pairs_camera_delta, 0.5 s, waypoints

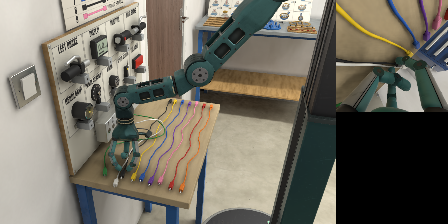R -151 191 1039, -2 98 -18, -2 -18 -98, 27, tips 0 30 106, 17 10 152, -15 8 151. Base. Camera 1511, 0 -87 -50

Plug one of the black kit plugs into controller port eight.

position x=-2 y=+4 z=-7 rotation rx=+0.1 ry=+0.2 rz=-0.1 grip=+2 thumb thumb_x=+0 thumb_y=+0 thumb_z=+0 index index_x=+0 index_y=+0 index_z=+0 middle middle_x=-3 middle_y=+1 middle_z=+2 | base forward=+0 left=+0 turn_left=+0.0
